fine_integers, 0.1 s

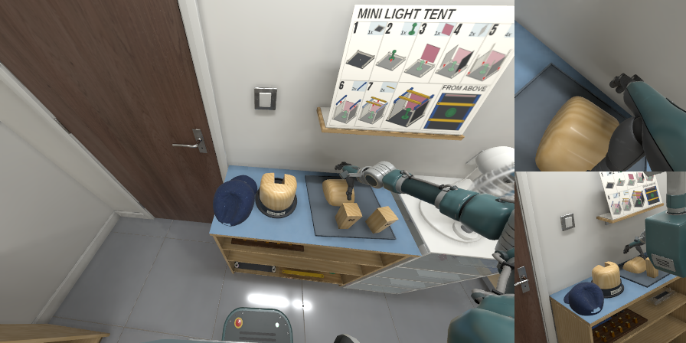R 619 -362 84, 2 3 -100, 100 4 2, 96, tips 15 -36 106, 21 130 107, 4 130 109, -13 131 105, -30 124 85. Base. Camera 132 -2 707, 66 3 -75, 4 -100 0
61883,-36229,8423,-21750,-22558,-542,9600,1500,-3635,10643,2089,12956,10679,358,13019,10867,-1298,13101,10497,-3042,12358,8524,0,0,0

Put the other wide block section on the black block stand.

62050,-36311,8455,-24145,-19982,-136,9600,1495,-3637,10641,2080,12994,10744,367,12980,10918,-1293,13116,10487,-3056,12397,8442,4,2,1
